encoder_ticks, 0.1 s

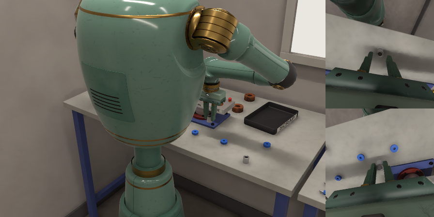R joints 54 27 -93 111 83 -101 117, 301 -78 96, 0 0 -100, 0 100 0, 20. L joints 49 54 -102 122 63 -80 104, 239 224 49, 0 0 -100, 0 100 0, 38. Torso joints 500. Base. Camera -816 -722 798, 70 55 -46, 61 -79 -3
2665,2360,989,3307,2990,899,3384,20,2610,2660,882,3431,2769,1140,3227,38,500,0,0,2048

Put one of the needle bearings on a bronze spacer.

2719,2301,1013,3251,3067,869,3383,0,2610,2661,882,3431,2769,1141,3227,38,500,0,0,2048
